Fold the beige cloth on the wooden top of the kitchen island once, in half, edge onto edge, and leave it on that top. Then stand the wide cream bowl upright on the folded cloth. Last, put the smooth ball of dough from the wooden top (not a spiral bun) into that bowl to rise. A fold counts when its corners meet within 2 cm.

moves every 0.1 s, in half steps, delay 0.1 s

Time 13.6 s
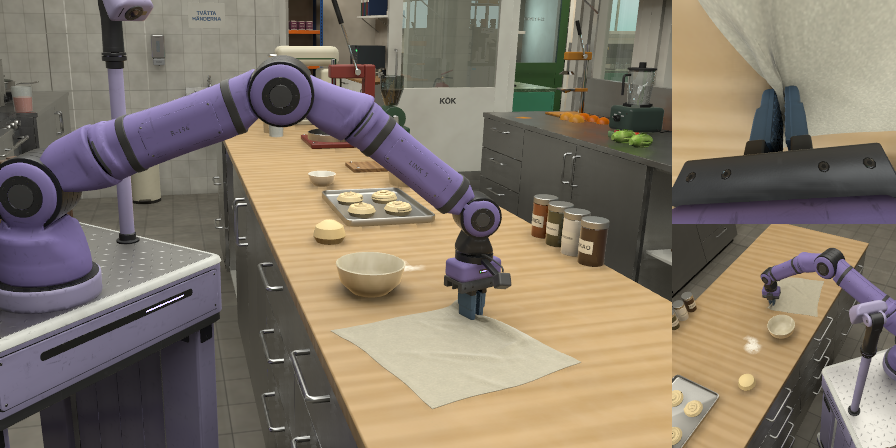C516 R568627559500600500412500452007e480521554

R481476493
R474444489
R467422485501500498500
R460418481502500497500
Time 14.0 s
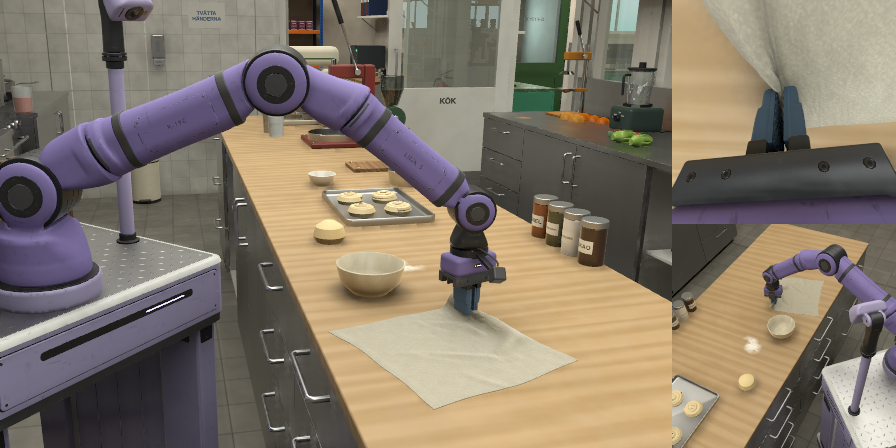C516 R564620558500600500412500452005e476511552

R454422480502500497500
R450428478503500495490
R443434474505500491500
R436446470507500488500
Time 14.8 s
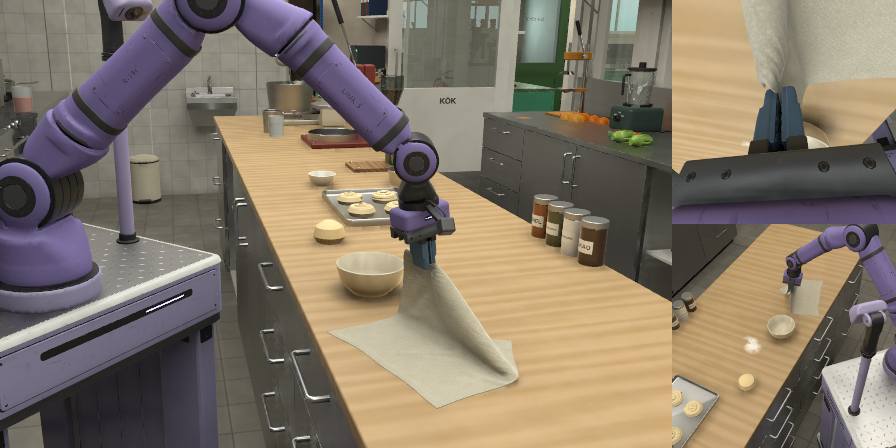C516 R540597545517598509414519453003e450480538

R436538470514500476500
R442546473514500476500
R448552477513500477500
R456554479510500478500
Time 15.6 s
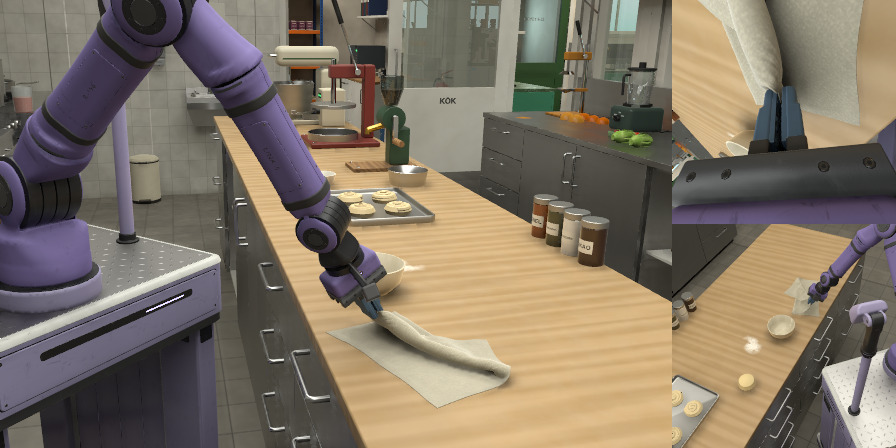C516 R519618535547585525425553460003e442490500

R499498502
hold
hold
hold
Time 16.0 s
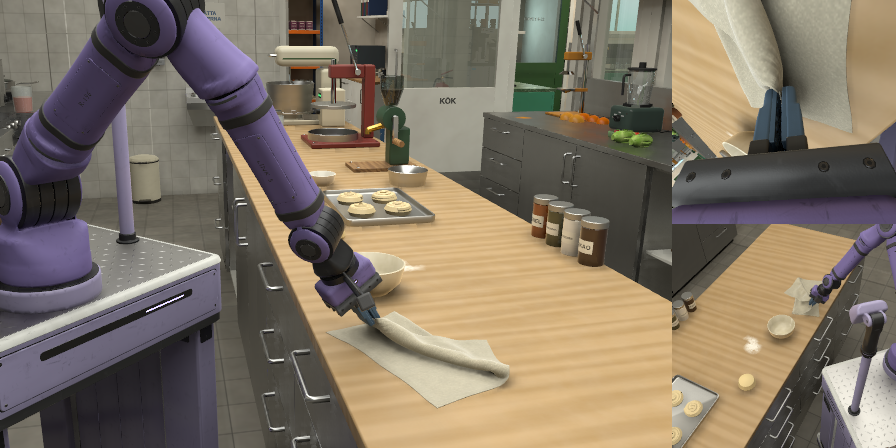C516 R519618535547585525425553460003e442490500

R489510498505500491500
R481520496510500483500
R477522491512500479500
R480518495509500480519e470560416
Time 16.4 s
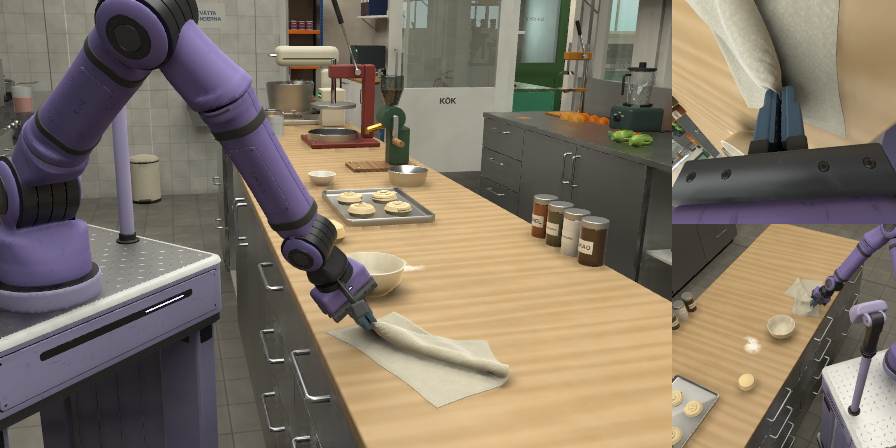C516 R517621534553580529430560462003e438498486

R487510499505500487500e482538451
R495502501503500495500e493516480
hold
R496494500500500500505
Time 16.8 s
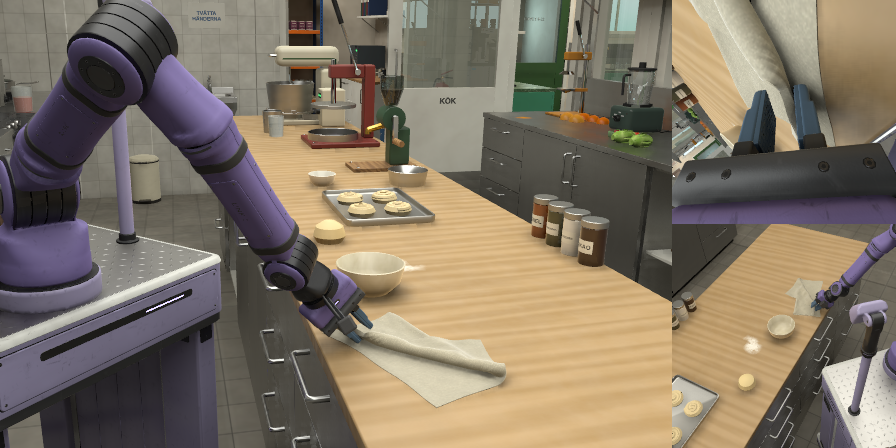C516 R515623534559574532434567465022e435503479

R483480493498500503500
R471466486497500505505
R472456484495498509500
R487452486490496513506
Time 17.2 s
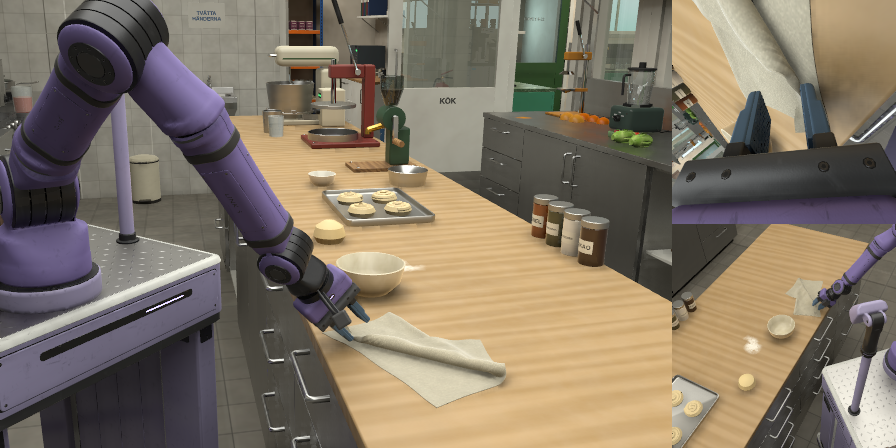C516 R511618531557576530433564464032e430495482

R517450491485494519500
R546452496481492526500
R574464499480490527500
R592480500479488525500e576492608
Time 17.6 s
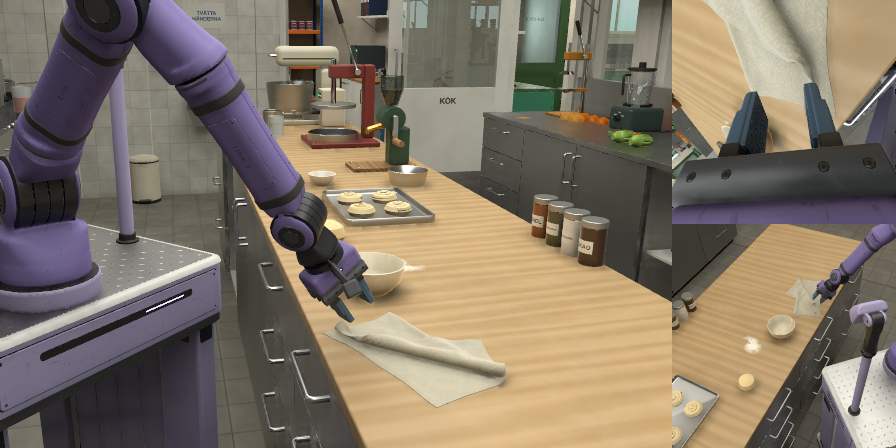C516 R517608529543587523426549453038e436482505

R601494501479486525500
R605500503481488526497
R605502503482488524500
R605504503482486524500
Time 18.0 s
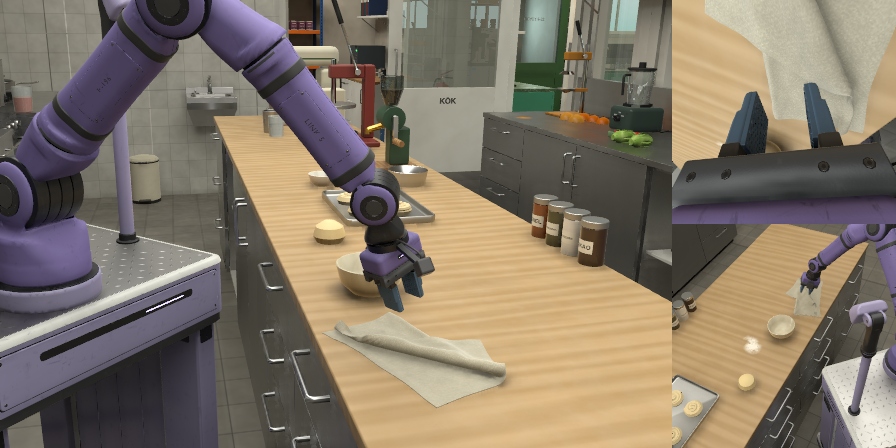C516 R539607530523596513424526440035e454489522

R603504502483486525500
R600504502484486523500
R582504501487488518500
R557502501492492514500
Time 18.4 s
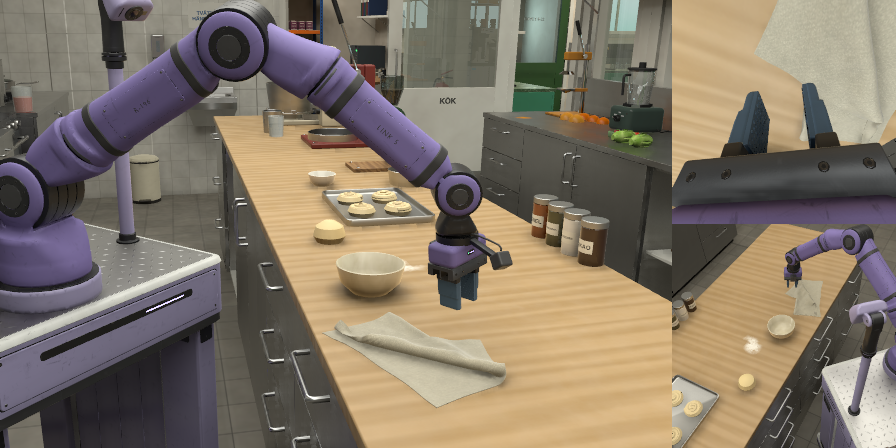C516 R561608530505600503428505430035e471507531

R530498501496496507500
R509498501
hold
hold
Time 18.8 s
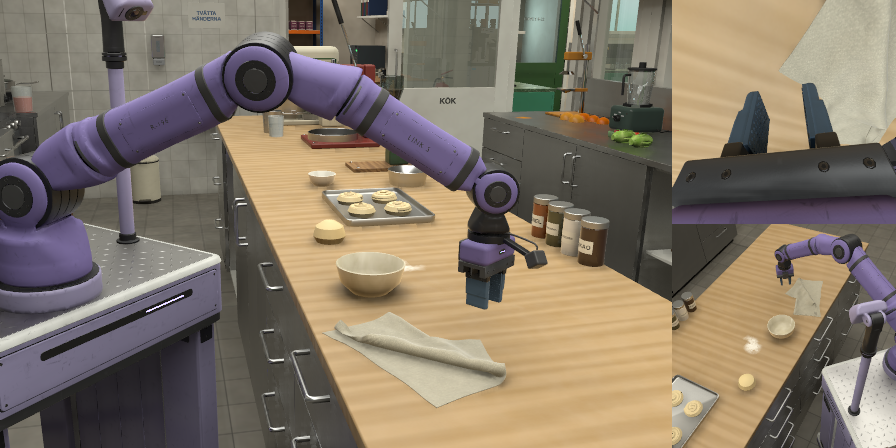C516 R567609530500600500430500428035e474512533

hold
R497498501
hold
R495496501
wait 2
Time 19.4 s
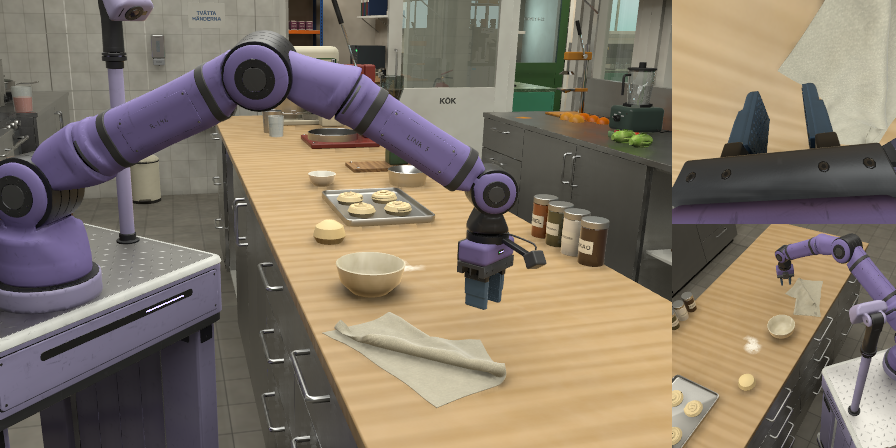C516 R567609531500600500430500428035e474512533

hold
R493520500
R490546501
R487568502500498500500
R485574503
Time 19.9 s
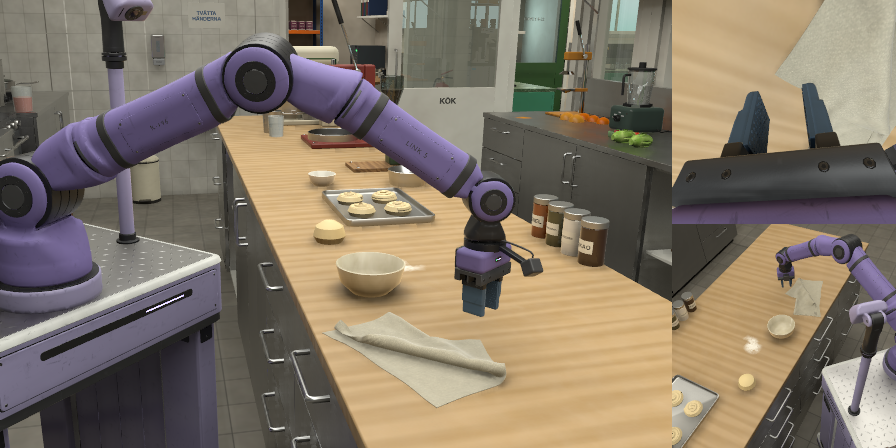C516 R565618531500600500431500428035e475515532

R488560500500498500500
R495540501e509524492
R497520501
R497508498500500500490
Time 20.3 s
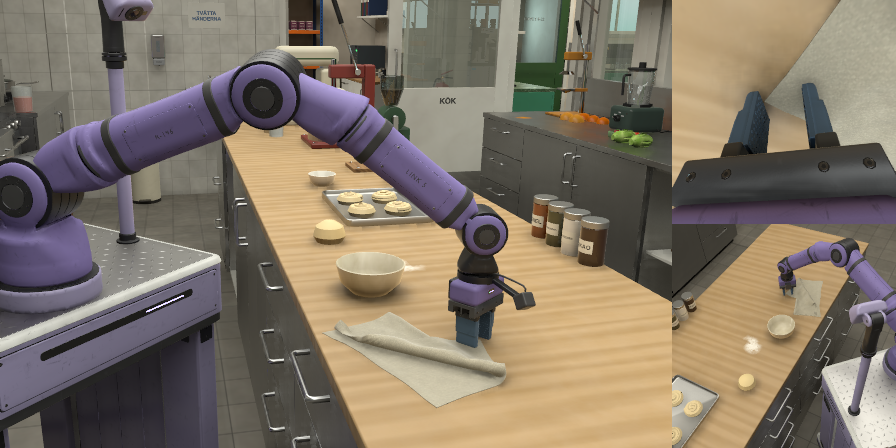C516 R564627531500600500431500427035e477520531

R493506496
R491506495500500500490
R490506494
R491506495500500500493
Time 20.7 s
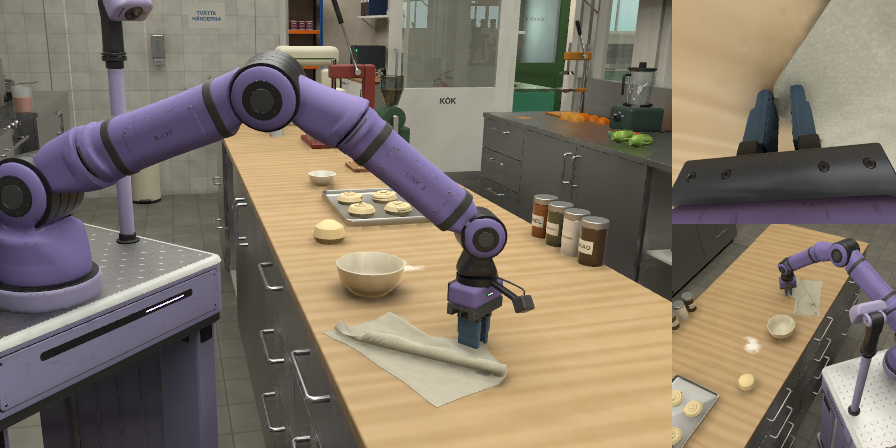C516 R563627530500600500431500427015e477519531

R491506492500500500493
R491506492498500499495
R491506492
R491502495
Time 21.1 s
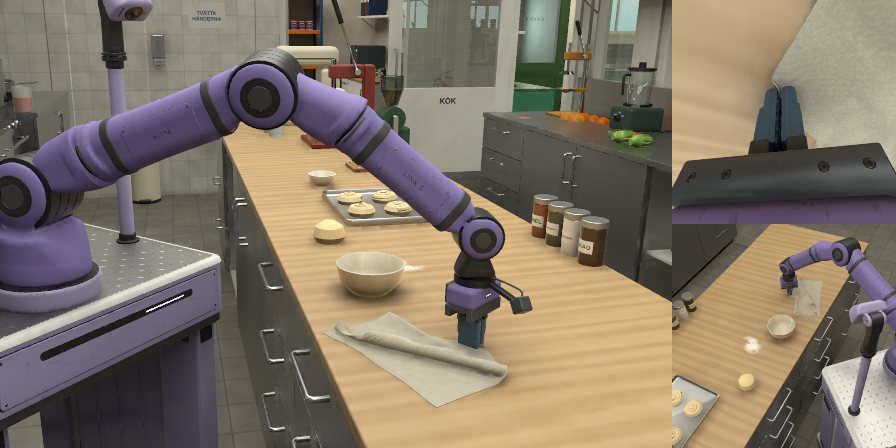C516 R562627529500600500431500427002e476518530

R489478487500496500500
R485450478501492498500
R482430467501490498500
R479426460503486499500
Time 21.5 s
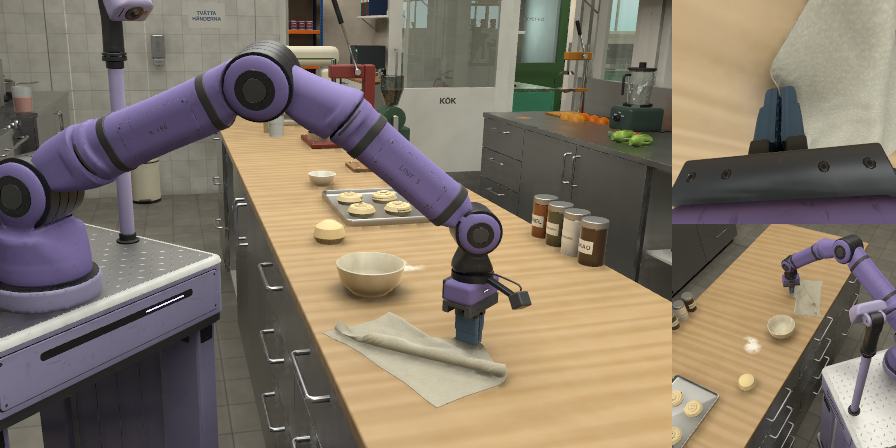C516 R559618524501600500435501424002e472511527

R474434453504484500500
R472442445505482499500
R468458440509480496500
R465474433512478495500
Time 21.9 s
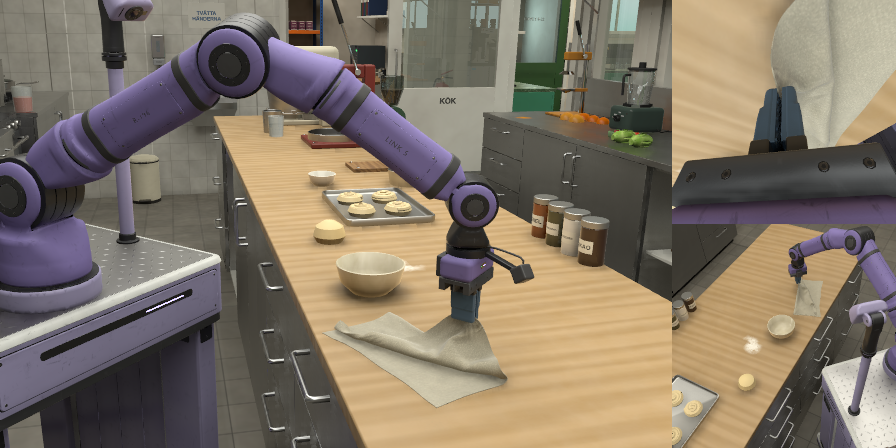C516 R554607512502600505446505416002e464504517

R466494432516476493500
R466514434517478491500
R467532437517480491500e467530414
R468540443518480492500
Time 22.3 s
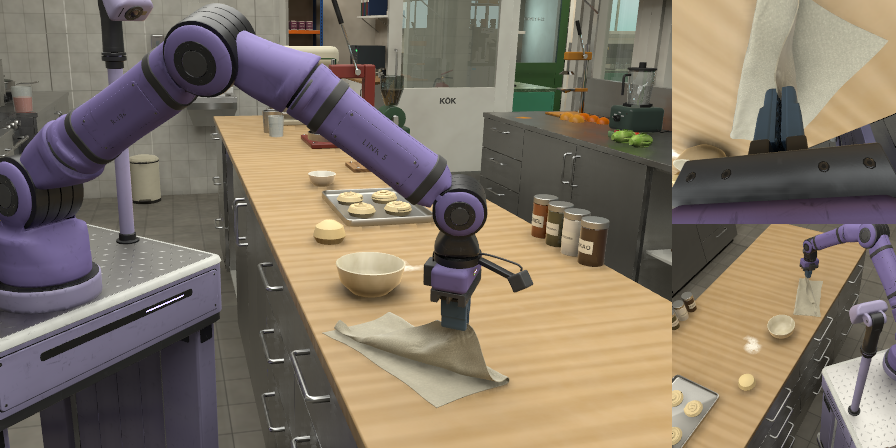C516 R547609497506598518461518410002e456506500

R471546446519482490500
R477542456515484490500
R484526475508492493500
R494506494504498498500
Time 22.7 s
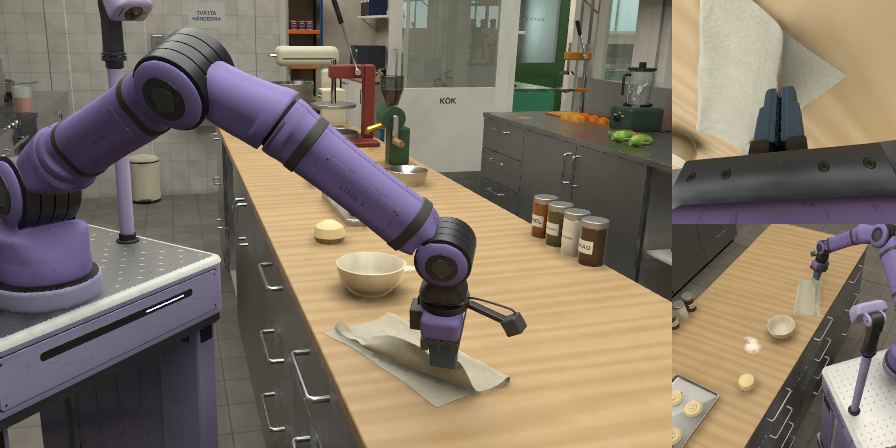C516 R543618488508595529473530409002e451514486

hold
hold
hold
R499498502
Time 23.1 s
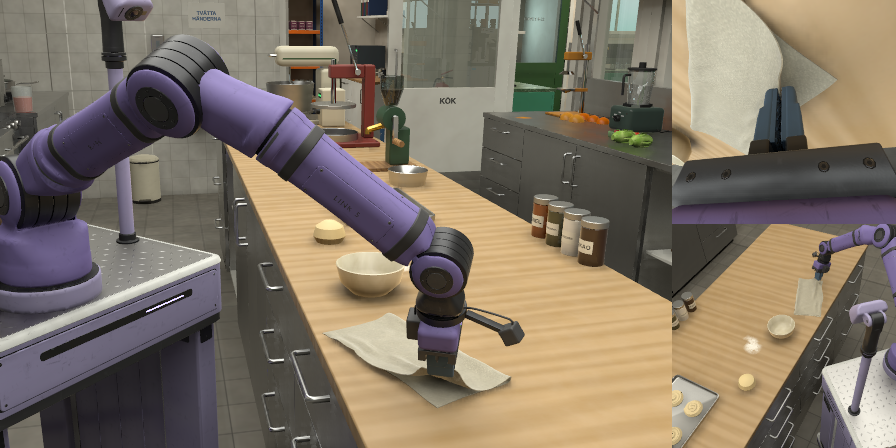C516 R542618488509595530473531409002e451514486

R501498503
hold
R501498503
hold
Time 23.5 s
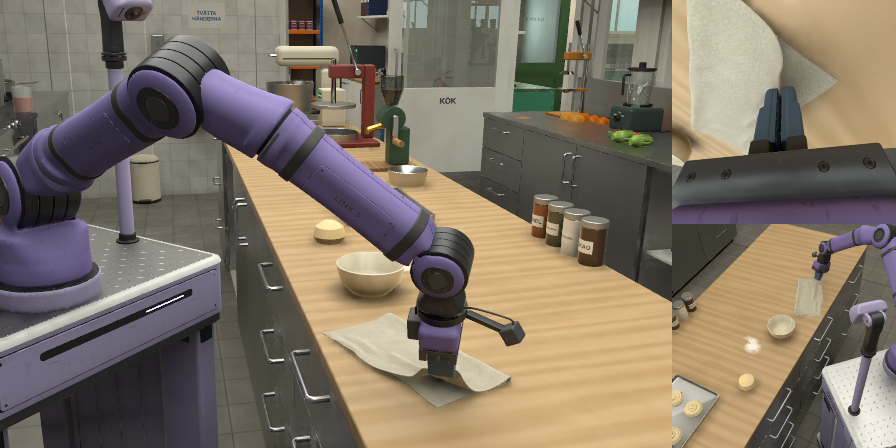C516 R543618488509595530473531409002e451515486

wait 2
R497500501497500501500
R495510497492500502500
R492522493484500504500
R489528491480500507500
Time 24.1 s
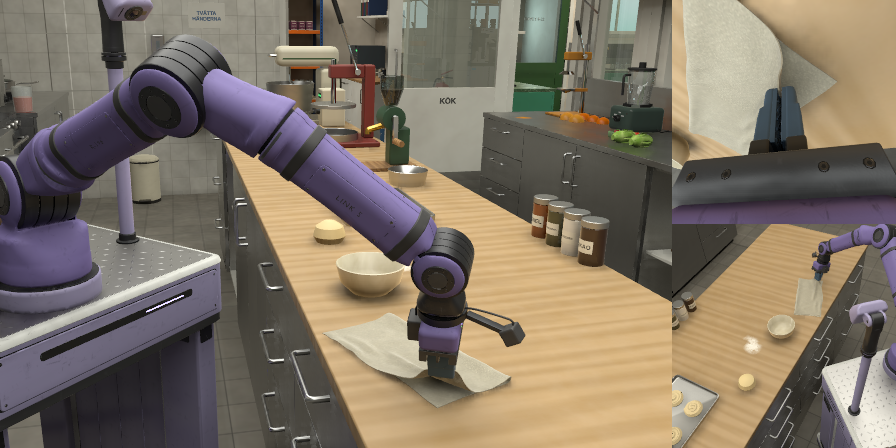C516 R542620487508596526473527408002e453514488

R489524491481500505522
R492514493489500503500
hold
hold
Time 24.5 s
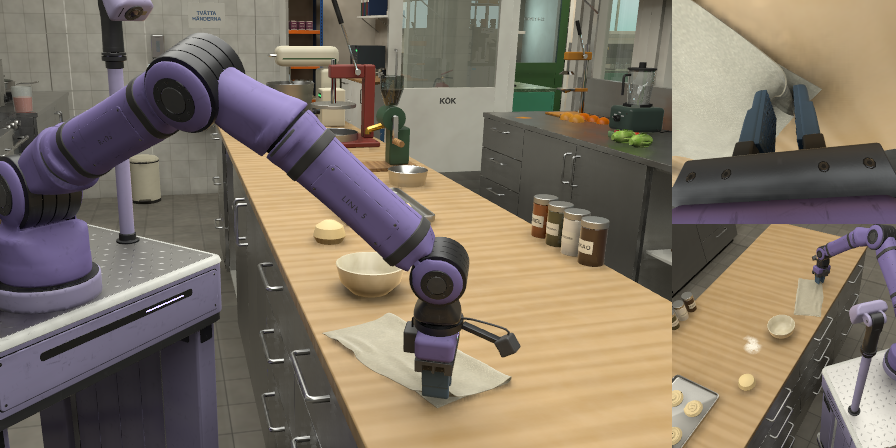C516 R541625485505599515472516405024e456514492

R498496499497498501500
R494498490484500504500
R491498479472500509500
R490498473477500508500
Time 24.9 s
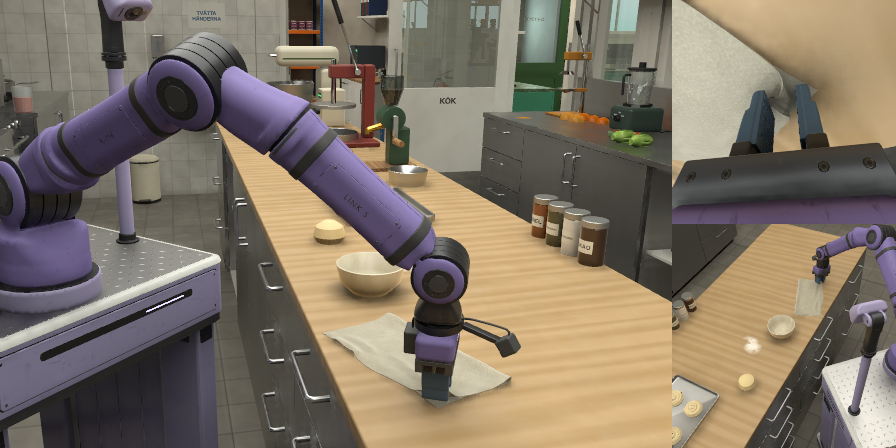C516 R540625484502600508472508404024e458512497

R488502468
R487506470
R491508476
R493510484
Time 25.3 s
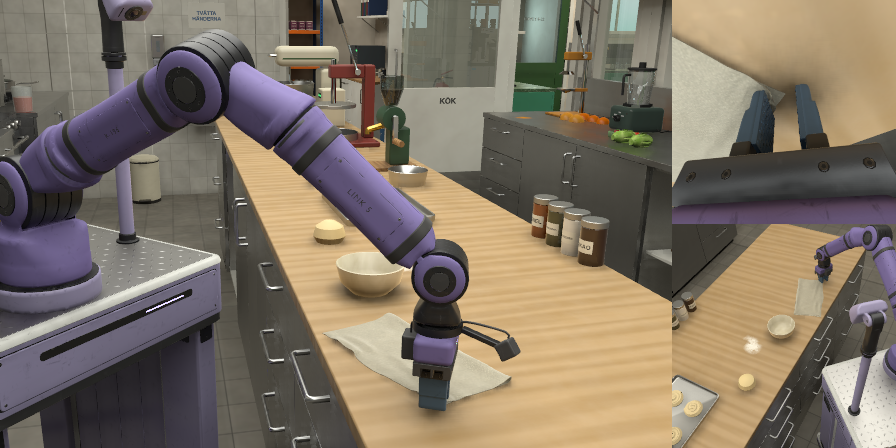C516 R538626477500600500472500404024e458513496

R495512493
R496506495
R495504497
R497484501
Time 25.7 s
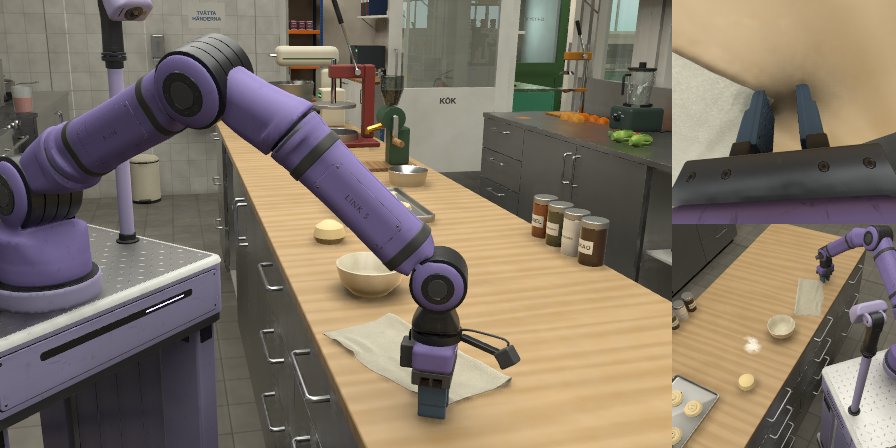C516 R538627475500600501472501404025e458513495

R499458506497500501510
R502424520
R504404533500500500508
R504412533
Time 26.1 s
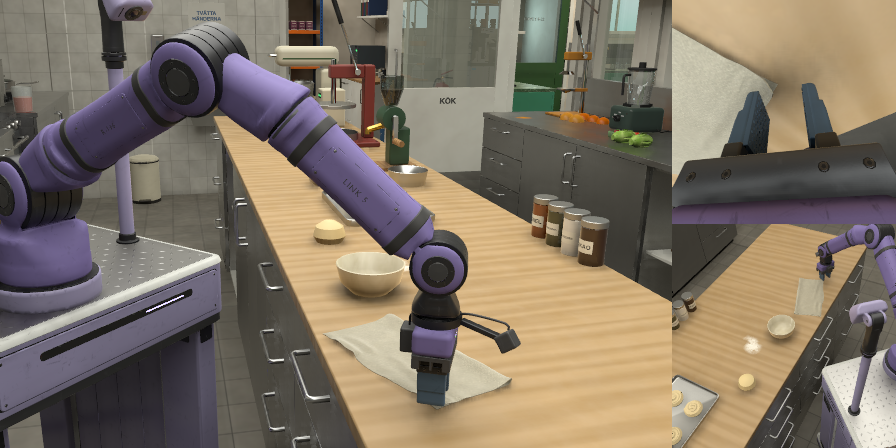C516 R538616477500600500472500404040e454504499

R503438523
R502468513
R500488504
R499498502
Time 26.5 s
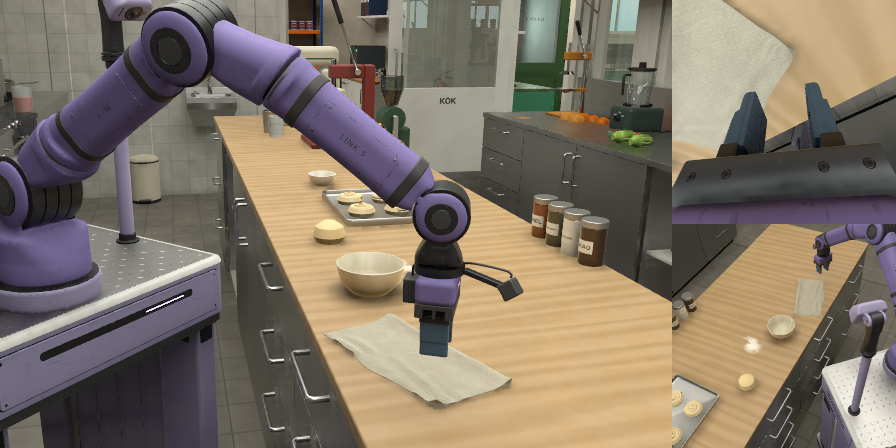C516 R539605481500600500472500404040e453500502

hold
R497498505
R492498526501500498500
R489498551503500499500e492484509
R485496582505500499500
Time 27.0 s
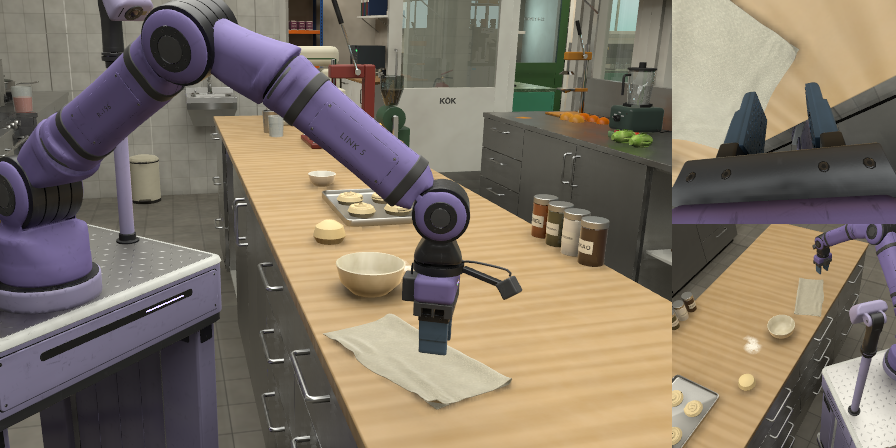C516 R538605485500600501472501404040e452498503

R481498602506500497500
R477498612508500498500
R477498612508500498500
R477498612508500498500
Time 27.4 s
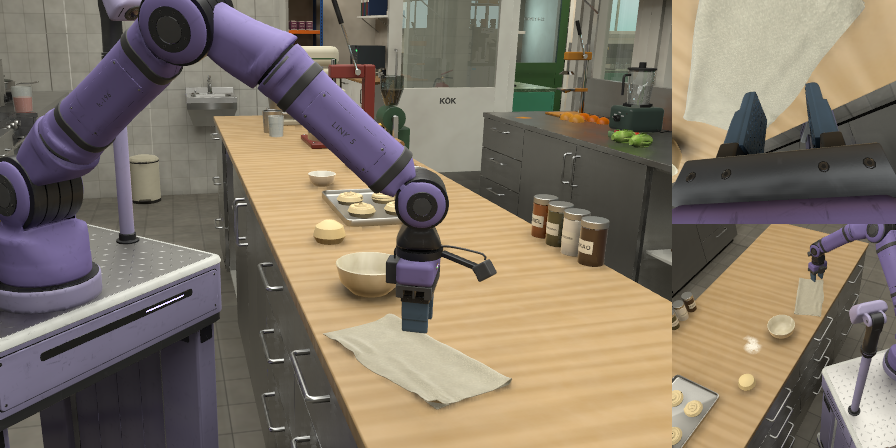C516 R533605506502600506472506404040e450491511

R478498614508500498500
R477498612508500498500
R477498612508500498500
R477498612508500498500
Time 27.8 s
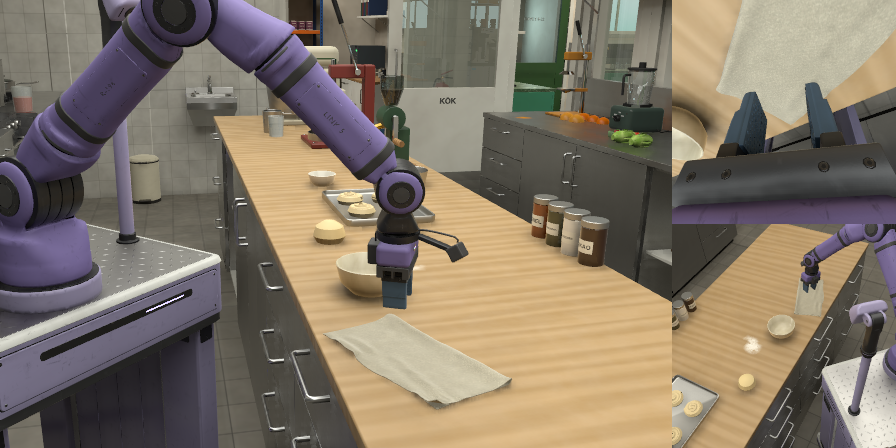C516 R528605531503599512472512405040e449485519

R477500612508500498500
R477498612508500498500
R479496613508500498500
R479498613509500496500
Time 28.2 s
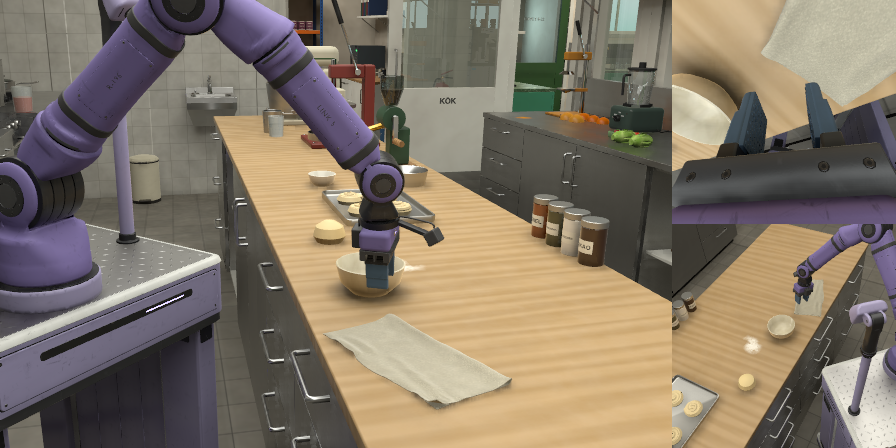C516 R522605559505598518472519406040e450482529

R478500607508498498500
R480498590505498499500
R486498564504500498500
R491498532
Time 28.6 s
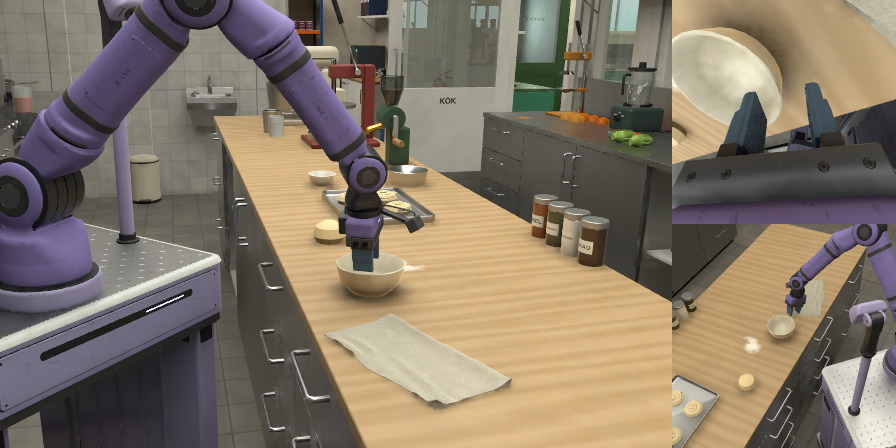C516 R518605576506597522473523407040e450480537

R497498510
Re502504489
R497498501
hold
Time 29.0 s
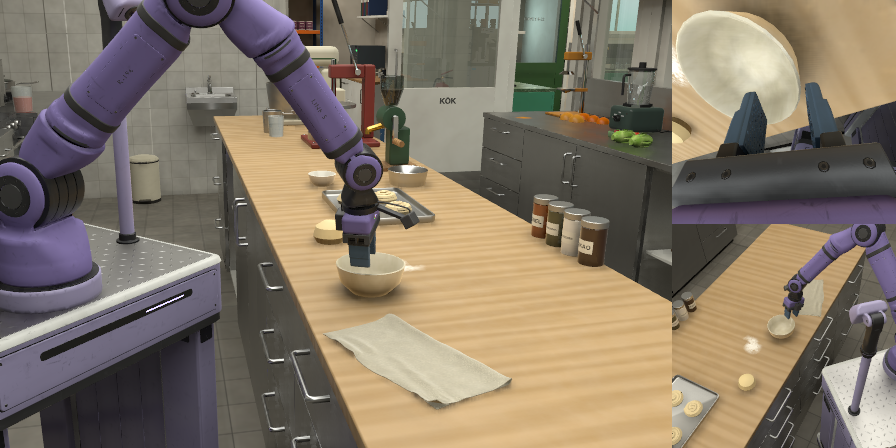C516 R518605579507597523473524407040e451481536

hold
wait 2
R498498496
hold
hold
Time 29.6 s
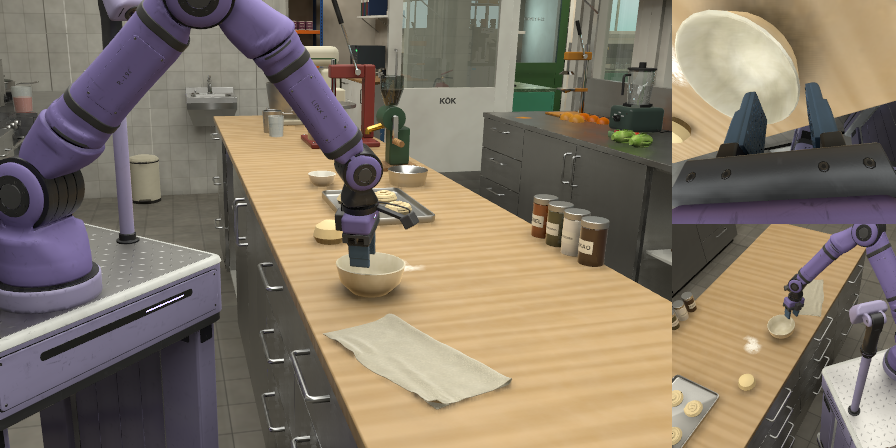C516 R518605578507597523473524407040e451481536

hold
R499526502
R498554503
R498566503
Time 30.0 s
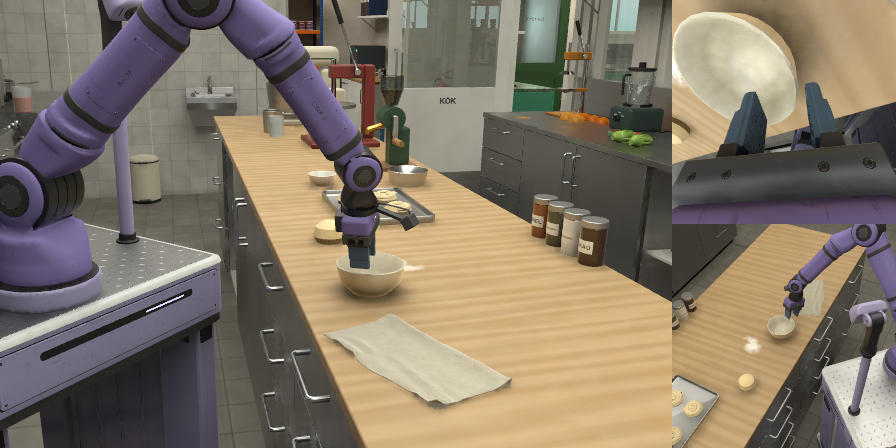C516 R518610578507597523473524407040e454484536

R498560503500500500488
R499540502
R499514502
R499502502
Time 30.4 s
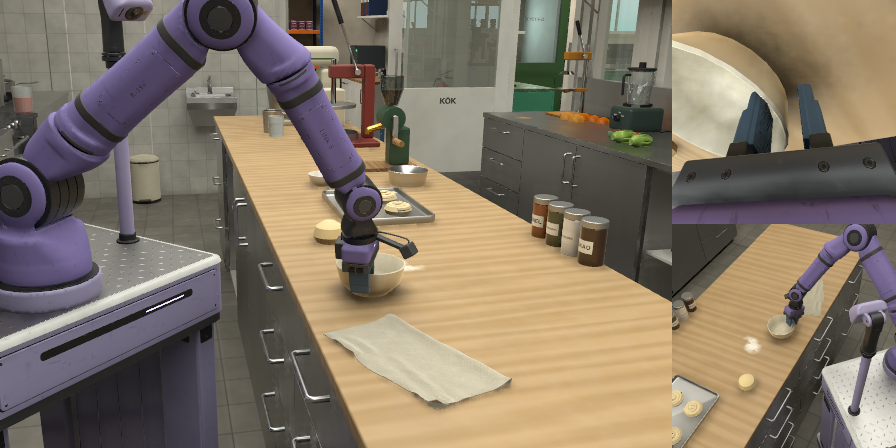C516 R518621579507597523472524407028e459489537

hold
hold
R497498501500500500472
hold
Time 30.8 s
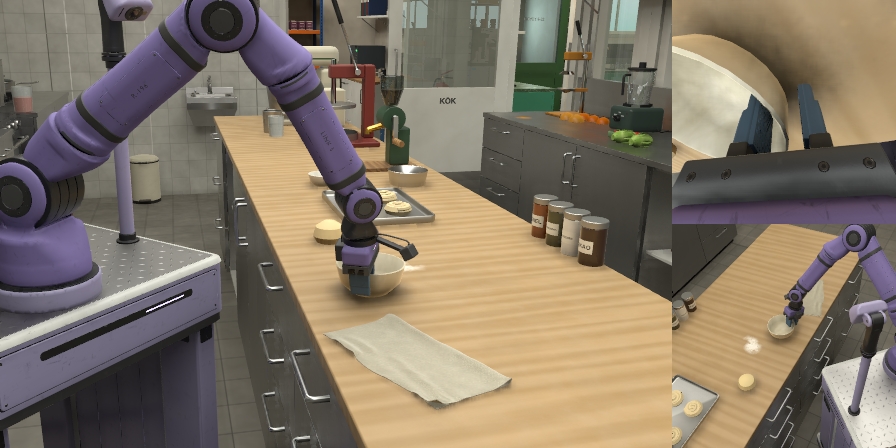C516 R518621579507597523473524407016e459490537

hold
hold
R498494499
R499476495
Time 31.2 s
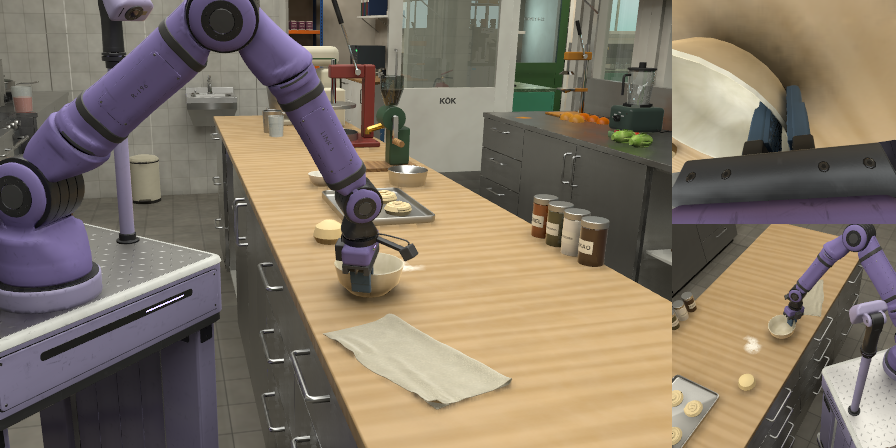C516 R518621579506597523472524407010e459490537

R497452489
R499430478
R500418468
R504426454
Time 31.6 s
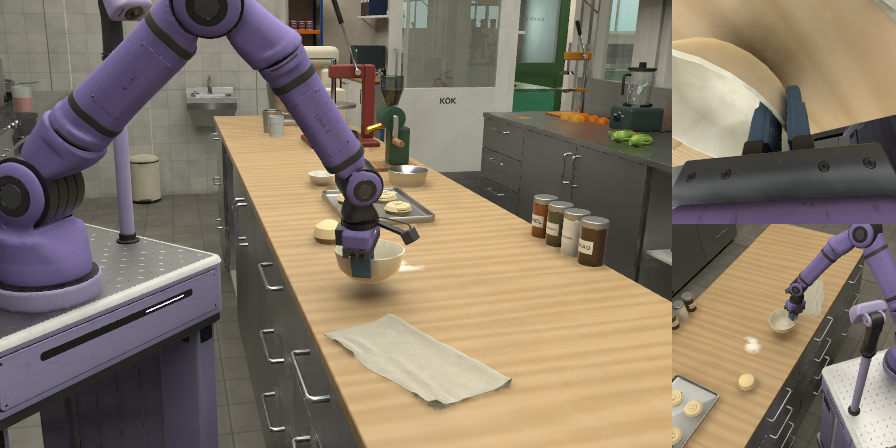C516 R518608574507597522473523407010e451482534

R506444441
R509466424
R511482412
R512492403
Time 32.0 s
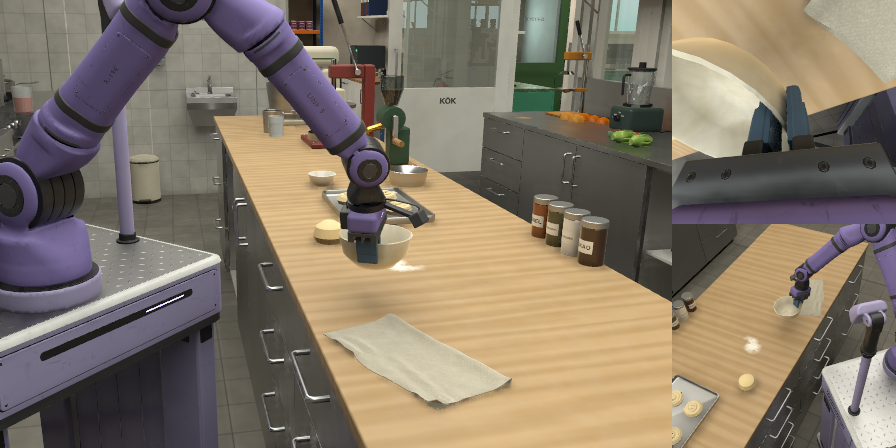C516 R521600558506597523473523407010e445479525

R512496399
R514496400
R513496401
R511496400
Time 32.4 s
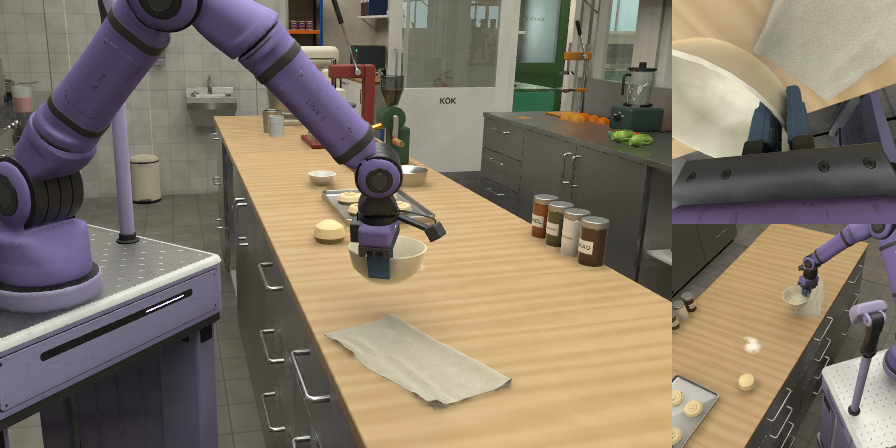C516 R524599536506597523473524407010e443483513

R512500403e492526442
R513508406
R510516414
R508526422
